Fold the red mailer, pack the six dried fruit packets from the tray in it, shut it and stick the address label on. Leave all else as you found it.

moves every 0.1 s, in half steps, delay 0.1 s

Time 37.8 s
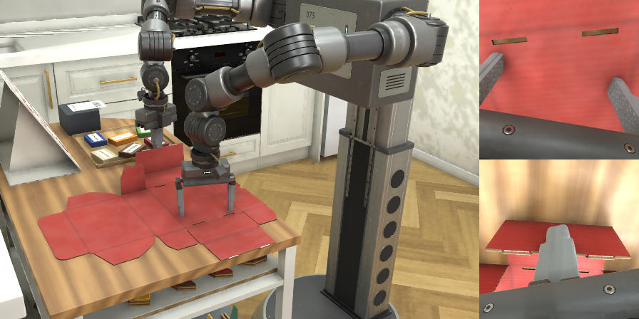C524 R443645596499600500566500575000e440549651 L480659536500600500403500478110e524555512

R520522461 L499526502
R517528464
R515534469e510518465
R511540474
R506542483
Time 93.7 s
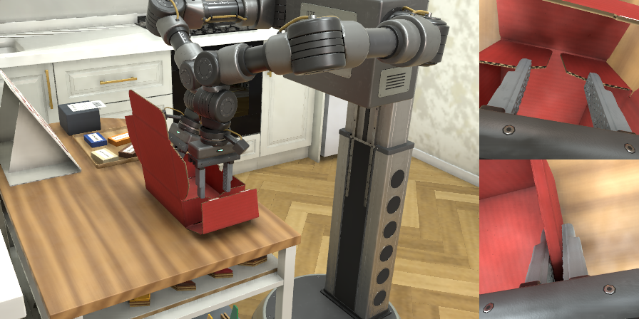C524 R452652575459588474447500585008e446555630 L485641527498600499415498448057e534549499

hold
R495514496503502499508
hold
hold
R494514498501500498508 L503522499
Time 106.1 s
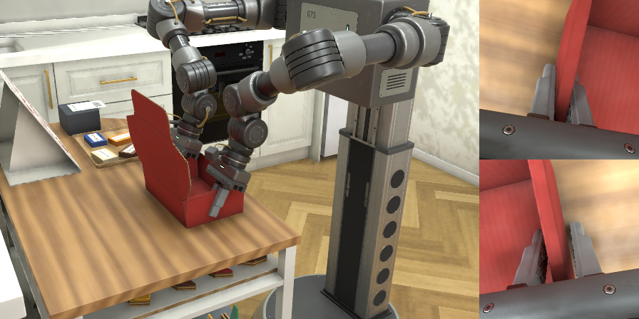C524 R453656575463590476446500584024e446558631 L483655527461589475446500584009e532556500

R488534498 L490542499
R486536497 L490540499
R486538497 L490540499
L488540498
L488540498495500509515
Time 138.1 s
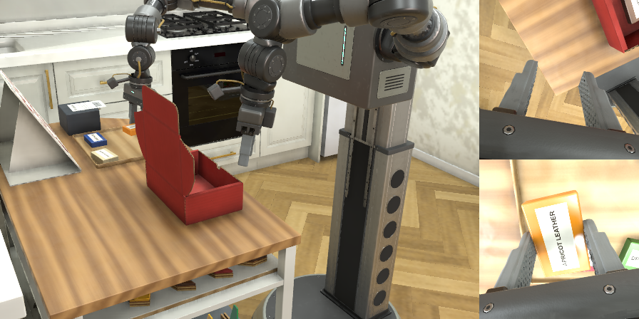C524 R425640627490599493434499575049e440546689 L502612511486599504517499598045e565522484

R577480415500506500500e494482415
R575482414500506500500e497478412
R575482414498506499500e504478406
R575482414498506499500e507486403
R572484415500508500500e513486398
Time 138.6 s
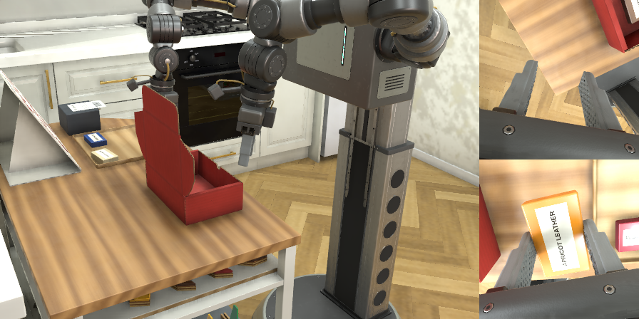C524 R444636606490599493439500579049e439542667 L502612511486599504517499598045e565522484

R567488411501508498500
R563494406501510498500
R557498399500510500500
R552506400500510500500
R550518401498508499500
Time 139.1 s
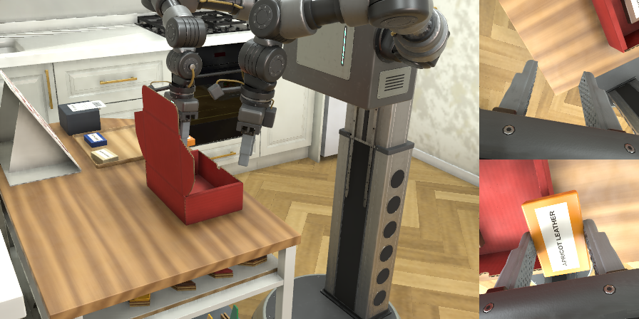C524 R459634583490599494445499584049e444541641 L502612511486599504517499598045e565522484

R547526410498506499500
R533522444
R515510476499502502500
hold
hold
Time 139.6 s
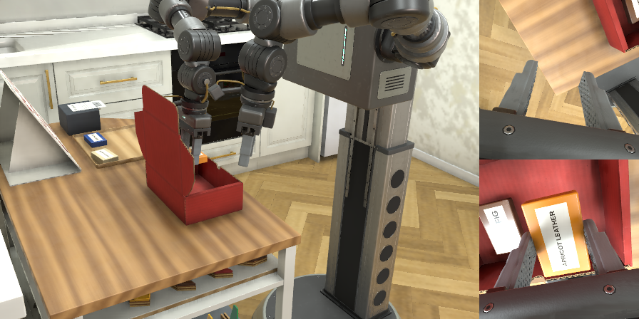C524 R467638568489599494449499586049e451545623 L502612511486599504517499598045e565522484

hold
hold
R498526499
R498554499
R500568500e502542488
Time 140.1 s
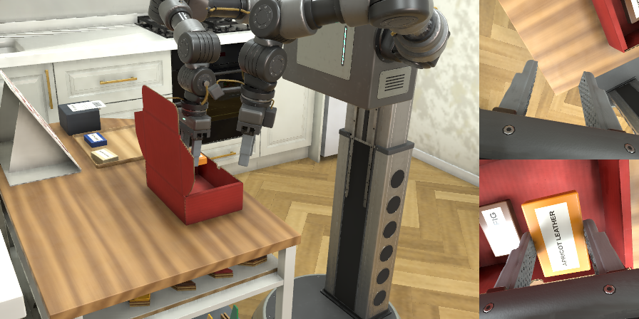C524 R467641568489599494449499586049e451546622 L502612511486599504517499598045e565522484

R500562500
R500550500498500499500
R500542500
R500532500
R500526500500500500514
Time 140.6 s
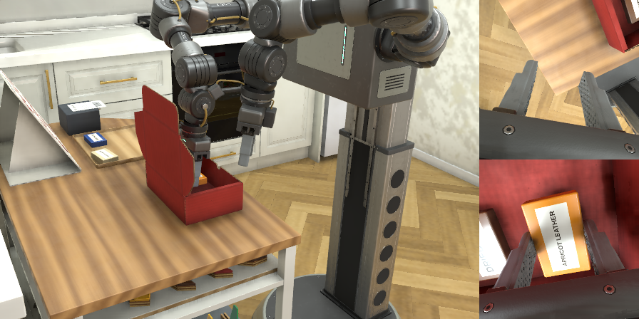C524 R467655568490599494449500586049e451556621 L502612511486599504517499598045e565522484

R500516500500500500512
hold
hold
hold
hold
hold
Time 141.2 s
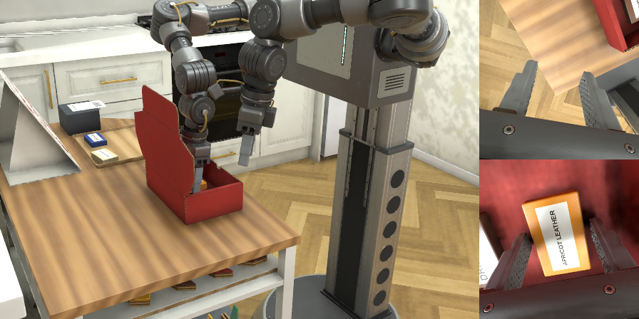C524 R467657568490599494449500586063e452559620 L502612511486599504517499598045e565522484

hold
hold
hold
R500456500
R499412502
R495386507500506500500
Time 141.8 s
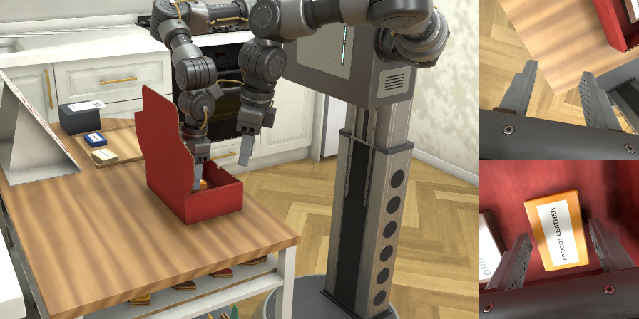C524 R467652568490599494449500586061e451557621 L502612511486599504517499598045e565522484

R495396521500512500500e495416526
R485430541500522500500e492434533
R477464560502532501503e484458545
R471488570503538499500e483468549
R468492573501540498500e481472555
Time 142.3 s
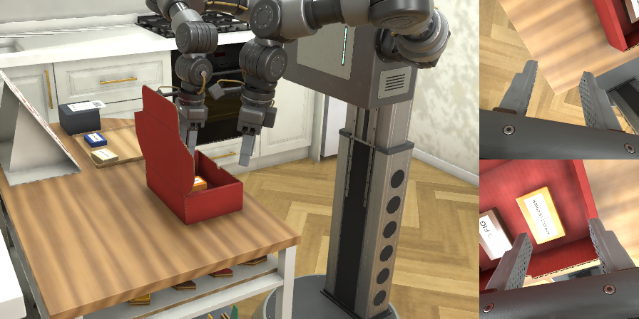C524 R464634577488599496464500593064e449541628 L503612511486599504517499598045e565522484

R470494574500540500500e479482558
R472496573500540500500e479494560
R473500571500540500500
R470502572500540500500
R468506572502540501500
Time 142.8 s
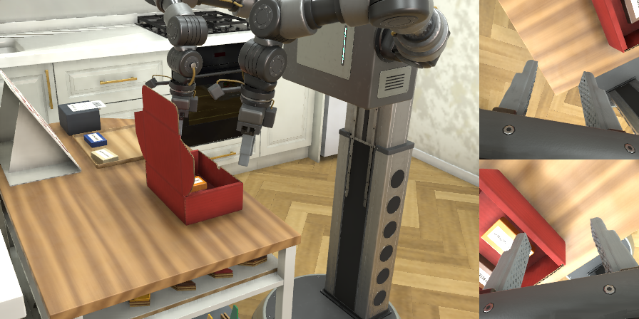C524 R456633594488599499498501600064e444537643 L502612511486599504517499598045e565522484

R466510571503540499500
R467512569501540498500
R467514569500540500500
R467514569500540500500
R467514569500540500500e494510559
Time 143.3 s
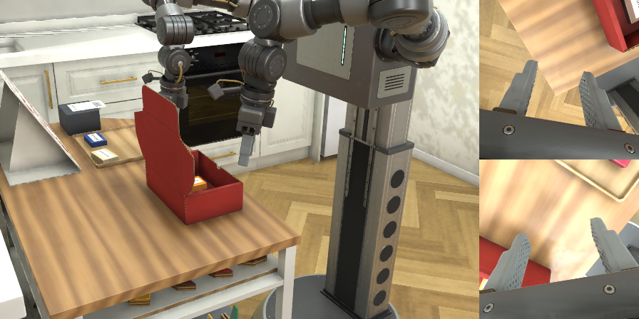C524 R448636612489599504532500595064e440540659 L502612511486599504517499598045e565522484

R467514569500540500500e496506564
R467514569500540500500
R467516569502540501500
R467514569502540501500
R467516569500540500500
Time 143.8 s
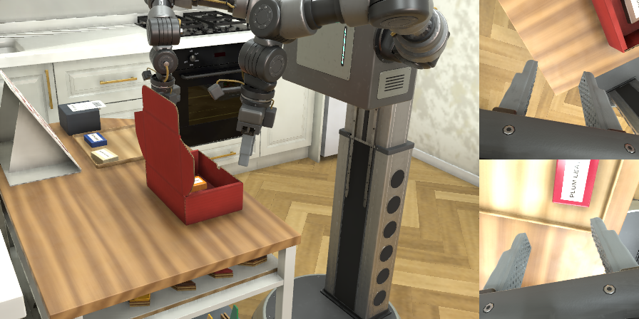C524 R440640629491599507562500579064e439542675 L502612511486599504517499598045e565522484

R467514569500540500500
R468514565500538500500
R474512556500534500500e507506545
R483508536502520501500
R493502514501508503500
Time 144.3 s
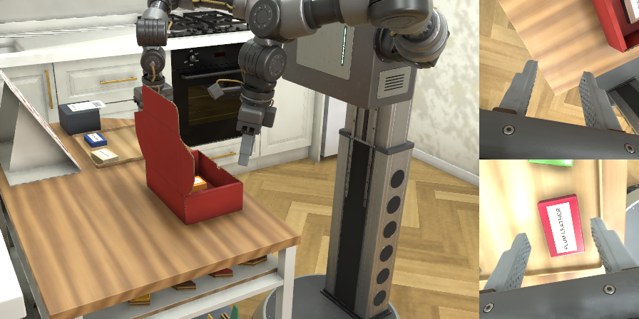C524 R433643644494599510583500555064e440546690 L502612511486599504517499598045e565522484

hold
R501498498500500500500
hold
hold
hold
